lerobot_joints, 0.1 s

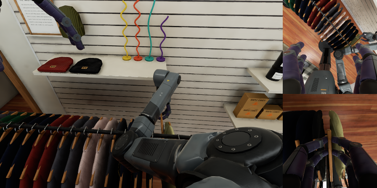R joints 44 -13 70 97 124 108 -119, 484 -539 1083, -20 9 -98, -70 -71 8, 5, tips 22 -13 175, 22 11 175, -22 12 175, -22 -12 175. L joints 141 10 -116 69 -39 98 -39, 528 -82 1626, 0 0 -100, 0 -100 0, 151, tips 22 88 176, 22 -88 176, -22 -88 176, -22 88 176. Torso joints 934. Camera 115 -55 1765, 58 -50 -65, -65 -76 0
{"right_j1.pos": 44.1, "right_j2.pos": -12.6, "right_j3.pos": 70.0, "right_j4.pos": 97.2, "right_j5.pos": 124.3, "right_j6.pos": 108.2, "right_j7.pos": -119.3, "right_grip.pos": 3, "right_thumb_x.pos": 22.0, "right_thumb_y.pos": -12.5, "right_thumb_z.pos": 174.8, "right_index_x.pos": 22.1, "right_index_y.pos": 11.3, "right_index_z.pos": 175.0, "right_middle_x.pos": -22.1, "right_middle_y.pos": 12.1, "right_middle_z.pos": 175.4, "right_ring_x.pos": -22.1, "right_ring_y.pos": -11.8, "right_ring_z.pos": 175.3, "left_j1.pos": 141.2, "left_j2.pos": 10.5, "left_j3.pos": -115.6, "left_j4.pos": 69.3, "left_j5.pos": -39.2, "left_j6.pos": 97.8, "left_j7.pos": -39.3, "left_grip.pos": 100, "left_thumb_x.pos": 22.1, "left_thumb_y.pos": 87.6, "left_thumb_z.pos": 175.9, "left_index_x.pos": 22.1, "left_index_y.pos": -87.6, "left_index_z.pos": 175.9, "left_middle_x.pos": -22.1, "left_middle_y.pos": -87.6, "left_middle_z.pos": 175.9, "left_ring_x.pos": -22.1, "left_ring_y.pos": 87.7, "left_ring_z.pos": 175.9, "t1.pos": 933.5}

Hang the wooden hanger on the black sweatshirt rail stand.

{"right_j1.pos": 44.1, "right_j2.pos": -12.6, "right_j3.pos": 69.9, "right_j4.pos": 97.2, "right_j5.pos": 123.9, "right_j6.pos": 108.7, "right_j7.pos": -119.4, "right_grip.pos": 0, "right_thumb_x.pos": 22.1, "right_thumb_y.pos": 6.1, "right_thumb_z.pos": 165.7, "right_index_x.pos": 22.1, "right_index_y.pos": -14.8, "right_index_z.pos": 162.0, "right_middle_x.pos": -22.1, "right_middle_y.pos": -16.9, "right_middle_z.pos": 159.9, "right_ring_x.pos": -22.1, "right_ring_y.pos": 16.5, "right_ring_z.pos": 160.4, "left_j1.pos": 141.2, "left_j2.pos": 10.5, "left_j3.pos": -115.6, "left_j4.pos": 69.3, "left_j5.pos": -39.2, "left_j6.pos": 97.8, "left_j7.pos": -39.3, "left_grip.pos": 100, "left_thumb_x.pos": 22.1, "left_thumb_y.pos": 87.6, "left_thumb_z.pos": 175.9, "left_index_x.pos": 22.1, "left_index_y.pos": -87.6, "left_index_z.pos": 175.9, "left_middle_x.pos": -22.1, "left_middle_y.pos": -87.6, "left_middle_z.pos": 175.9, "left_ring_x.pos": -22.1, "left_ring_y.pos": 87.7, "left_ring_z.pos": 175.9, "t1.pos": 933.6}
